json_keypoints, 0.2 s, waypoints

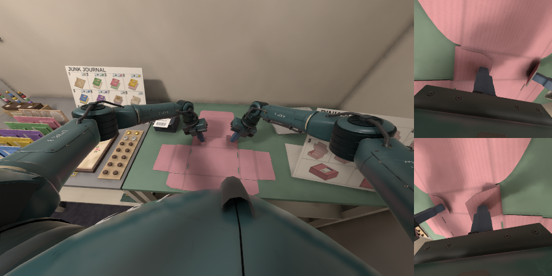R 566 -46 39, -3 37 -93, 7 -92 -37, 0. L 555 110 22, 2 -33 -94, 7 -94 33, 0. Base. Head 9 50. Camera 103 12 577, 64 10 -76, 16 -99 0
{"right": {"points": [569.9, -91.1, 149.9, 565.4, -37.2, 42.3, 566.9, -55.7, 34.8]}, "left": {"points": [551.9, 149.6, 135.7, 555.2, 100.5, 25.8, 553.9, 119.3, 19.1]}, "base": [0.0, 0.0, 0.000], "head": [0.159, 0.869]}

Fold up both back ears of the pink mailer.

{"right": {"points": [570.3, -74.6, 132.1, 566.3, -23.5, 23.2, 567.8, -42.2, 16.2]}, "left": {"points": [551.6, 148.0, 123.6, 554.5, 98.8, 13.8, 553.2, 117.6, 7.1]}, "base": [0.0, 0.1, 0.001]}
